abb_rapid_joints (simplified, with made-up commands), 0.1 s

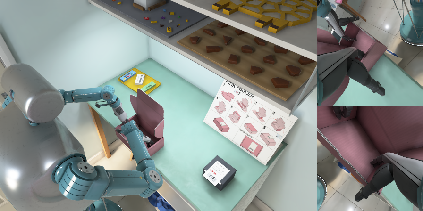R joints 49 20 -71 99 28 -98 62, 413 -84 836, -33 -19 -92, 94 0 -33, 96, tips 15 -12 123, 21 107 123, 5 107 125. L joints 43 33 -50 96 58 -74 -56, 472 156 852, 25 24 -94, 5 96 26, 96, tips 15 12 123, 21 -109 123, 4 -108 125. Torso joints 349. Base. Camera 4 -687 1962, 46 51 -73, 73 -69 -3
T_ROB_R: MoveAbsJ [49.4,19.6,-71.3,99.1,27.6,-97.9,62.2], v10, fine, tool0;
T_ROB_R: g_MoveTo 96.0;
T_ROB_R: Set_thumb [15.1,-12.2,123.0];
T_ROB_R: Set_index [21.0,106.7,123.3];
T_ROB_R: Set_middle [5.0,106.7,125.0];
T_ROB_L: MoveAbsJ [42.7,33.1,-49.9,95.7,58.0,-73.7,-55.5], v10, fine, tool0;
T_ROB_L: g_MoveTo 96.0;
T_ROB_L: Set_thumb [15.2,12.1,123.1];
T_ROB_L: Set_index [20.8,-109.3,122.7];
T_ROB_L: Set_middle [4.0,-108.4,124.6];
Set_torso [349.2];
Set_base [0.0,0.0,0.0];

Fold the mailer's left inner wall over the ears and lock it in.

T_ROB_R: MoveAbsJ [49.2,19.0,-71.2,97.0,29.3,-98.2,61.4], v100, fine, tool0;
T_ROB_R: g_MoveTo 87.5;
T_ROB_R: Set_thumb [15.1,-11.0,123.7];
T_ROB_R: Set_index [20.1,91.2,127.9];
T_ROB_R: Set_middle [5.4,108.5,124.6];
T_ROB_L: MoveAbsJ [43.2,34.3,-49.8,96.0,58.1,-74.8,-56.0], v80, fine, tool0;
T_ROB_L: g_MoveTo 93.7;
T_ROB_L: Set_thumb [14.8,11.6,123.5];
T_ROB_L: Set_index [21.8,-102.3,125.8];
T_ROB_L: Set_middle [3.9,-106.4,125.8];
Set_base [-0.1,0.0,0.0];
